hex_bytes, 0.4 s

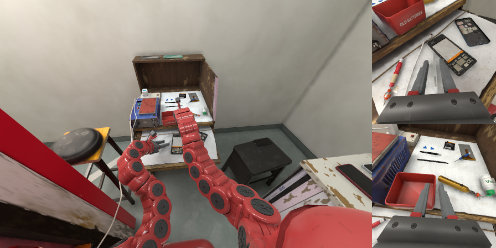R -53 522 677, -15 58 80, 98 1 18, 24. L -127 605 485, 45 60 66, 83 0 -56, 28. Camera 635, 0 68 74, 100 0 0

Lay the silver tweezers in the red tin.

A946B9A418A7AC58F79DD7A580884F800800800B6D
